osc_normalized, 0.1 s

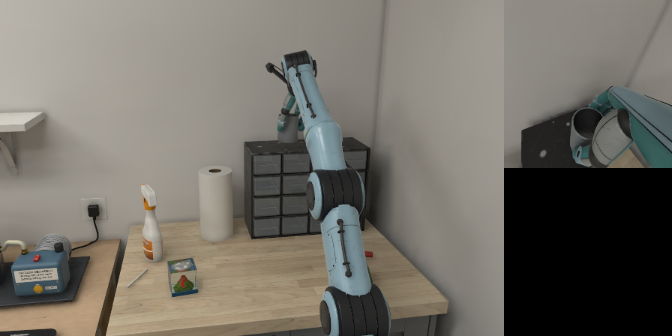R 1059 -31 378, 33 26 -91, 67 -74 3, 58, tips 18 17 148, 25 93 149, 5 93 149, -15 87 145, -33 89 130. Camera -328 314 671, 94 -15 -30, -16 -99 0

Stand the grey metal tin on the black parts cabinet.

[0.012, -0.001, -0.030, 0.000, 0.000, 0.000, 0.23, 0.000, 0.000, 0.000, 0.000, 0.000, 0.000, 0.000, 0.000, 0.000, 0.000, 0.000, 0.000, 0.000, 0.000, 0.000]
